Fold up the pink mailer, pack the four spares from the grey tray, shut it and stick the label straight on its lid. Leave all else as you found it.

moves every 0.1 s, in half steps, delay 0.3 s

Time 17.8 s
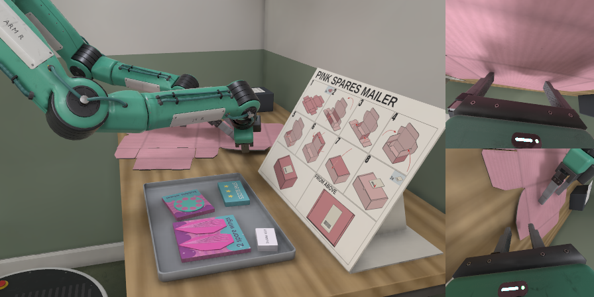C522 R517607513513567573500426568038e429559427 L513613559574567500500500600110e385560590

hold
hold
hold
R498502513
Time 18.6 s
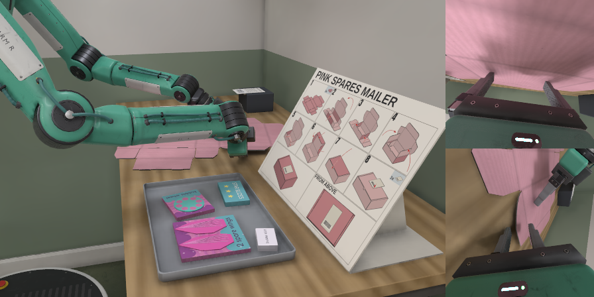C522 R517609517517560578500421561034e427560429 L513613559574567500500500600110e385560589

R495494526500500500488 L468464499
R489500520 L443460498
R485506513 L416476500e438512535
R487506506 L401490498e425514535
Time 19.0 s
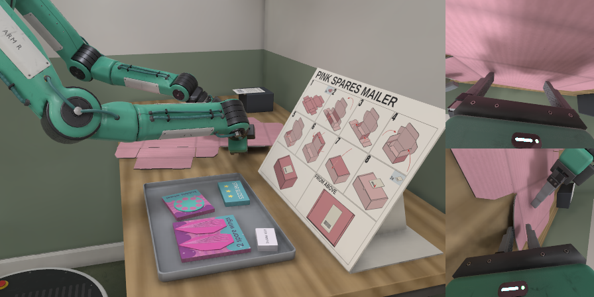C522 R517609524516561578500421561015e428560434 L510610559573568500500500600110e383560592

R494500502499500498495 L395496498e417516531
R498494499499498496500 L391500497500498500500e412514528
R498488499498496494497 L391498497
R496484499498494492500 L391498497
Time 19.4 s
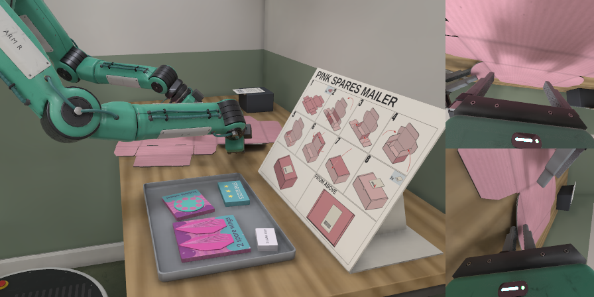C522 R515610526517561578499421562010e427561435 L489606559573568500500500600110e366564600

R494484500498494492500 L391500497
R493484498500494492500 L391502497
R494486500500494492500 L397506498e418488518
R498490499499496496500 L422520496e436490511
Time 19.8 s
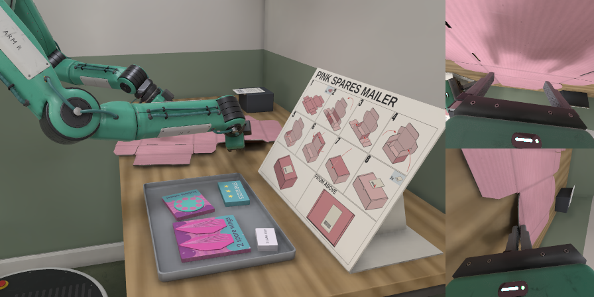C522 R515607526517561577493422563006e427561433 L465606559573568501499500600110e345565605

L449534498e458498498
L475540499e479504492
L491534498e495506491
L498520499
